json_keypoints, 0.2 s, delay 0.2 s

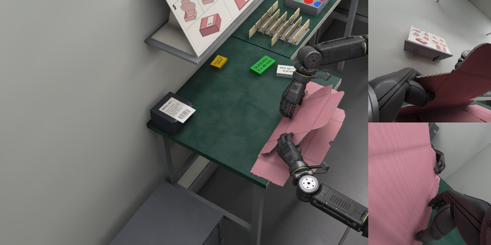R 523 -33 858, 0 -6 -100, 5 100 -6, 60, tips 12 4 105, 17 76 106, 3 76 105, -11 77 102, -24 78 91. L 460 110 885, 33 -88 -35, -80 -6 -59, 0, tips 13 -38 103, 18 -49 105, 3 -53 105, -10 -54 102, -23 -55 92. Base. Camera 70 1132 2234, 42 -50 -76, -82 -57 -8
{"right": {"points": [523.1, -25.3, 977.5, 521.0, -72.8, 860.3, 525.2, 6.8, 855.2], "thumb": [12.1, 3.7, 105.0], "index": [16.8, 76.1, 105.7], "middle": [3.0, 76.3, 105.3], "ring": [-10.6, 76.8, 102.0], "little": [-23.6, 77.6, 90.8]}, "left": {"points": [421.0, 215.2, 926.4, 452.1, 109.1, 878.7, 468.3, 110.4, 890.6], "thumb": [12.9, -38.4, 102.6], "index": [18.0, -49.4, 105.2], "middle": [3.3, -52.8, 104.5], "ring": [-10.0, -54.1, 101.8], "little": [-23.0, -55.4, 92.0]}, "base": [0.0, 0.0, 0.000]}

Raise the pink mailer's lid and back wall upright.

{"right": {"points": [515.9, -25.7, 960.8, 513.4, -74.3, 843.8, 517.6, 6.8, 838.3], "thumb": [12.9, 2.1, 105.0], "index": [17.4, 76.9, 105.5], "middle": [3.5, 76.0, 105.8], "ring": [-10.8, 77.1, 102.5], "little": [-23.6, 78.0, 91.0]}, "left": {"points": [404.3, 211.0, 910.2, 440.2, 106.5, 862.3, 455.8, 107.8, 875.6], "thumb": [13.7, -46.4, 99.2], "index": [17.6, -44.7, 103.8], "middle": [3.3, -50.9, 103.5], "ring": [-10.5, -52.7, 101.5], "little": [-23.0, -53.4, 92.1]}, "base": [-0.1, 0.0, 0.000]}
